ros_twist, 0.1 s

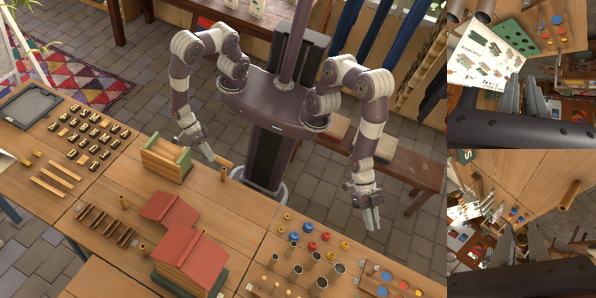R 351 -110 221, 16 74 -65, -65 -42 -64, 23. L 348 525 281, 50 58 -65, -76 65 1, 14. Base. Camera 1073 272 1352, -55 -25 -80, -49 87 6

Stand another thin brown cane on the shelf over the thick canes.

right_twist: {linear: {x: -0.076, y: -0.164, z: -0.003}, angular: {x: 0.57, y: 0.71, z: -1.57}}
right_gripper: {position: 0.014}
left_twist: {linear: {x: 0.000, y: 0.000, z: 0.000}, angular: {x: 0.00, y: 0.00, z: 0.00}}
left_gripper: {position: 0.014}
cmd_vel: {linear: {x: 0.000, y: 0.000}, angular: {z: 0.00}}
